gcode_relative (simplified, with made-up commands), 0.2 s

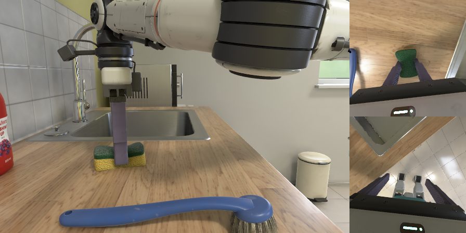R 366 68 1104, 0 0 -100, 0 -100 0, 128. L 443 511 931, 0 0 -100, 86 -51 0, 48. Camera 50 750 1085, 70 -70 -18, -71 -71 -1

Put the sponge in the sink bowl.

T1 G91 G1 X0.1 Y0.0 Z0.0
T2 G91 G1 X-3.9 Y-7.3 Z0.0 A0.0 B0.0 C0.0 S46.1
